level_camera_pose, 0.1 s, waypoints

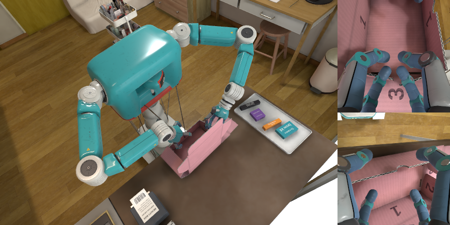R -71 891 456, 28 90 35, 96 -25 -13, 79, tips 0 -46 123, 48 0 123, 0 46 123, -47 0 123. L 78 903 491, -56 65 -52, -82 -51 24, 18, tips 0 17 123, 17 0 123, 0 -14 122, -15 0 123. Base. Camera 1739, -12 82 55, 99 14 0
R482723364528590535596475487079t500500500i500500500m500500500r500500500 L520726373444565448418449524018t500500500i500500500m500500500r500500500 B500500500

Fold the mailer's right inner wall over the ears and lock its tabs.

R480719360524592530597479490080t500501500i498500500m500501499 L520728373443565449418448525043m500475505r482500504 B501500500
